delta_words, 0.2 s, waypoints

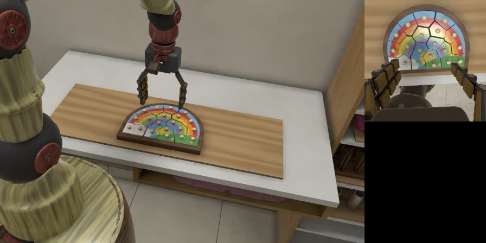R -25 645 812, 0 100 0, 97 0 -23, 101. Base. Camera 792, 4 67 75, 100 -5 0

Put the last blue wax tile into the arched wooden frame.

R left 1 up 1 near 3 tipnear 1 ccw 1 open 30 B500500500
